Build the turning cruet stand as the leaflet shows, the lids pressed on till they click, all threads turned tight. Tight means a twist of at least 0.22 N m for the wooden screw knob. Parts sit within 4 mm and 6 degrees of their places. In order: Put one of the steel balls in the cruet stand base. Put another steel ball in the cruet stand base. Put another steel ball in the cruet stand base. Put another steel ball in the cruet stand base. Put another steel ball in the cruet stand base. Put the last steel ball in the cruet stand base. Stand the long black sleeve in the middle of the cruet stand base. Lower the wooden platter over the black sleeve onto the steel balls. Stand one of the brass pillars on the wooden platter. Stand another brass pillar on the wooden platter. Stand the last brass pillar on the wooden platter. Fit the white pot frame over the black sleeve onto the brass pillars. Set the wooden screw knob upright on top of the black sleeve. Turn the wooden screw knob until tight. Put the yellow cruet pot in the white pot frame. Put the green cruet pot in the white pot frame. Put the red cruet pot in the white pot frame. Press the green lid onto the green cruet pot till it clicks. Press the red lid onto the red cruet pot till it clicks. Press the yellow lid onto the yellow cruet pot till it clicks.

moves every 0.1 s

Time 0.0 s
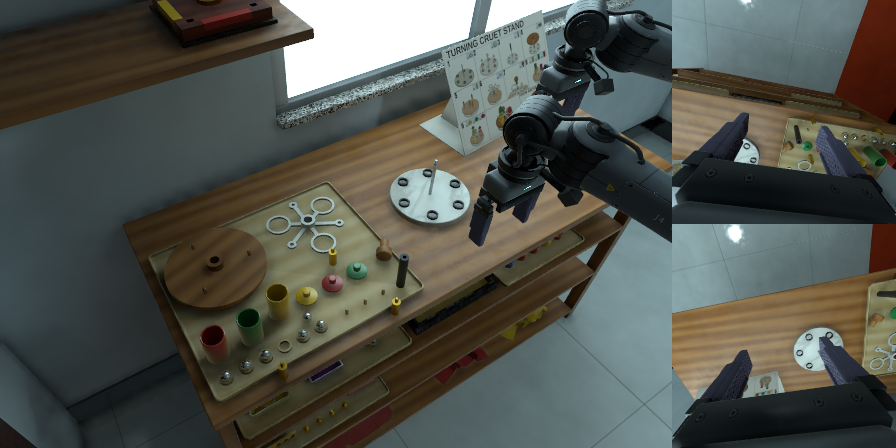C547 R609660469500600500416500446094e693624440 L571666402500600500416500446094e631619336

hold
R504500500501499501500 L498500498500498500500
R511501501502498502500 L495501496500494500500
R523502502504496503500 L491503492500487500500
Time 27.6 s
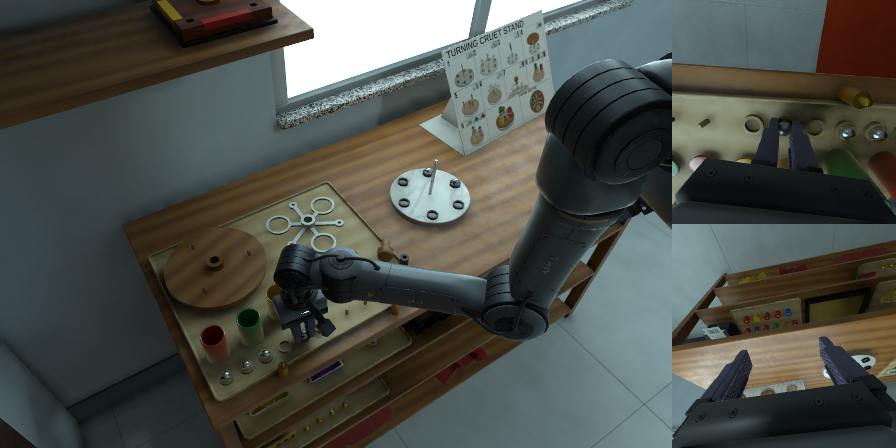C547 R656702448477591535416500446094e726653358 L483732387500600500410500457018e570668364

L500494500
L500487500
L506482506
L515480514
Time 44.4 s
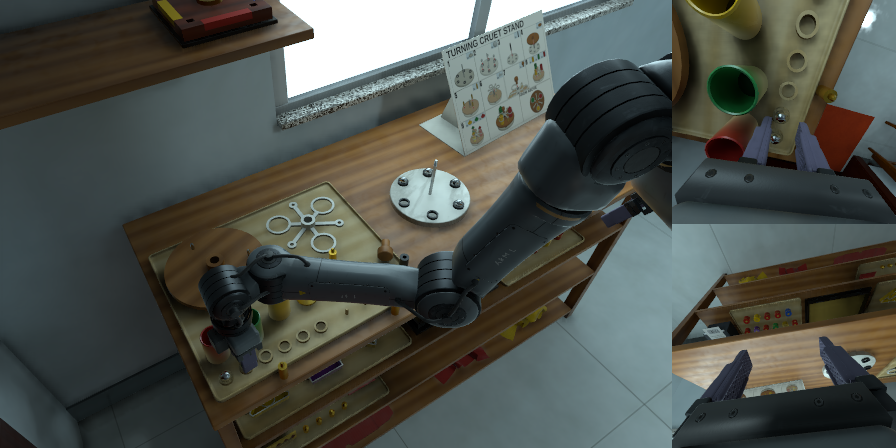C547 R656702448477591535416500446094e726654358 L456723369500600500561500421035e543662367

L499504501
L499509502
L499514503500500501500
L499518502
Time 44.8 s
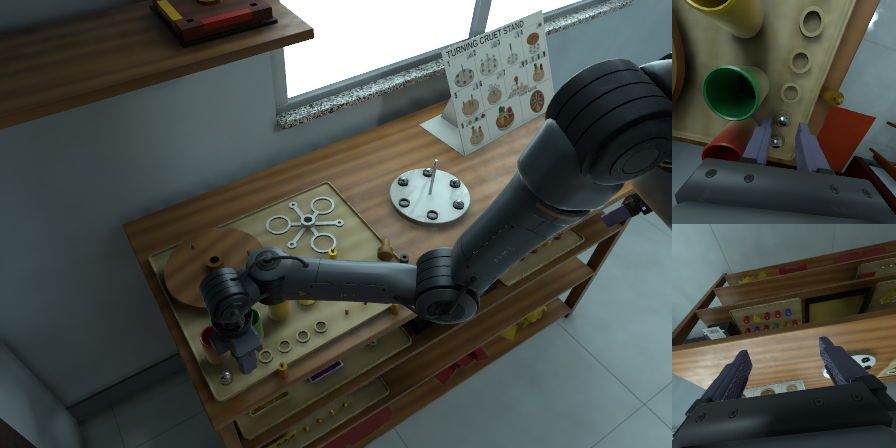C547 R656702448477591535416500446094e726654358 L455727369500600500561500421035e543662369

L499516502
L499511501499500500465
L500505500
L500501500500500500500
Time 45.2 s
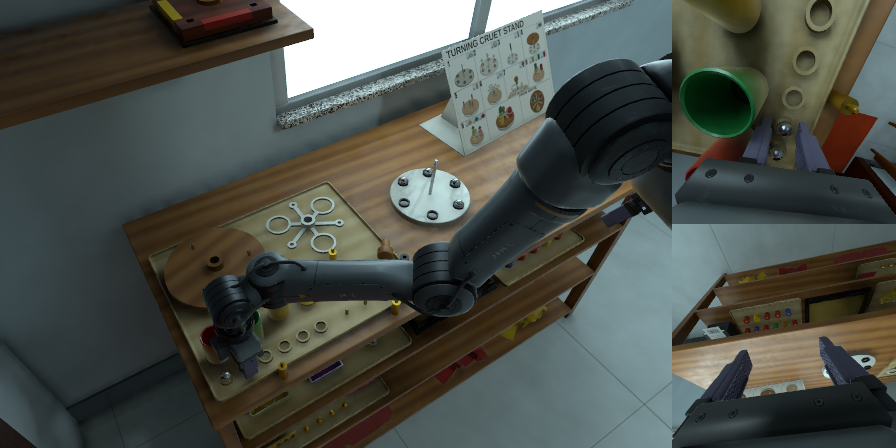C547 R656702448477591535416500446094e726654358 L455732370500600499561500421035e542662371

L500500500
hold
hold
L500499500
L500492500
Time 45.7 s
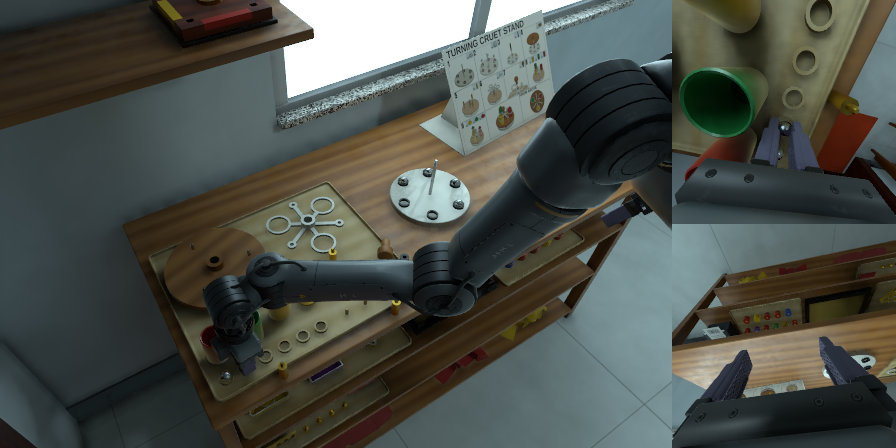C547 R656702448477591535416500446094e726654358 L455732370500600500561500421018e542662371

L500483500
L500470499
L501460500
L504461504500502500500
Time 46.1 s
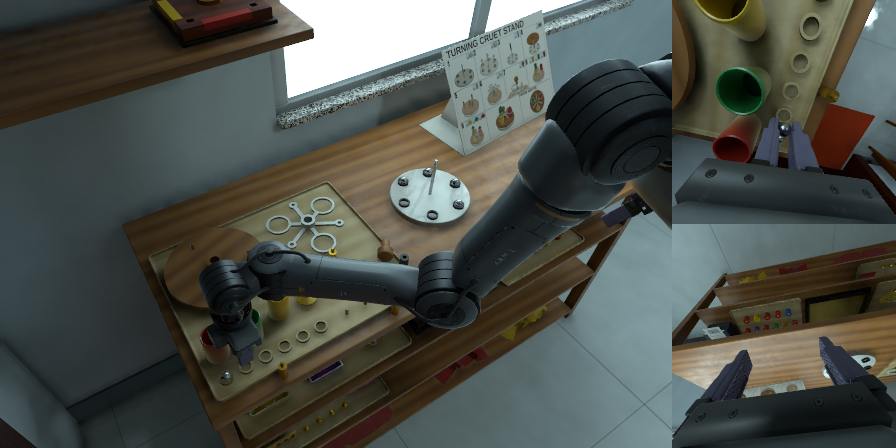C547 R656702448477591535416500446094e726654358 L455719370499600500561500421018e543662365

L510469510500505500500
L523481523500510499500
L536491534500515499500
L544494541500518499500
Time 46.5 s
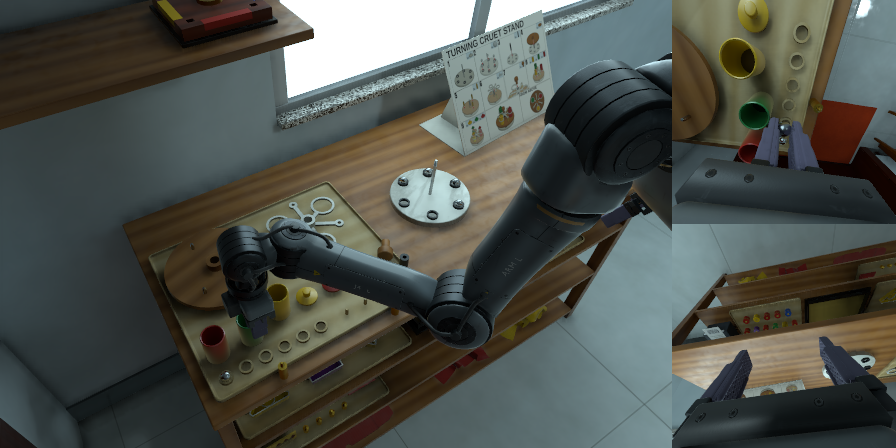C547 R656702448477591535416500446094e726654358 L465709380499600499548500412018e549664359

L546494545501520499500e523504489
L546495546501520500500
L546496546500520500500
L547497546500521499500
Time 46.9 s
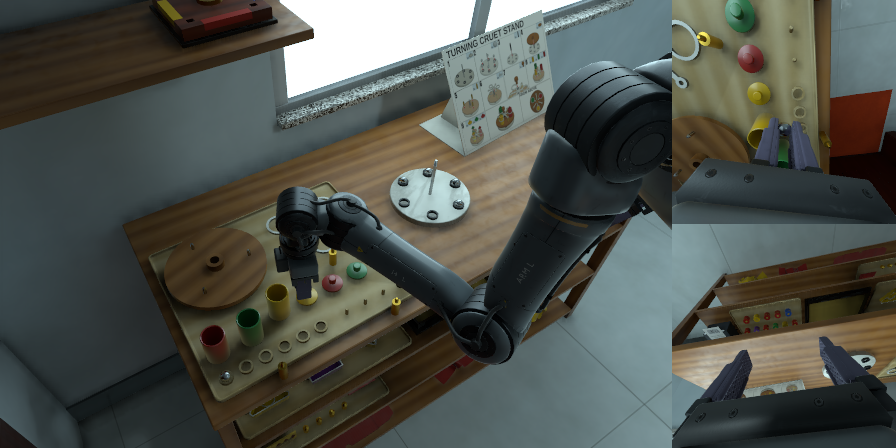C547 R656702448477591535416500446094e726653359 L486707400499600499520500402018e558666354

L547498546501521499500
L547500546501520500500
L547502546500520500500
L546504546500521499500
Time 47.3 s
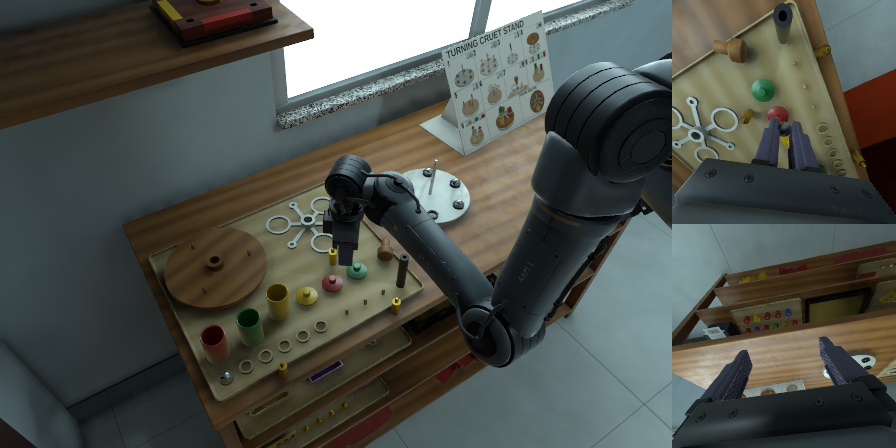C547 R656702448477591535416500446094e726653359 L507707420499600499488499401018e562666353

L545505547501521499500
L546506547501520500500
L546508546500520500500
L546510546500520500500
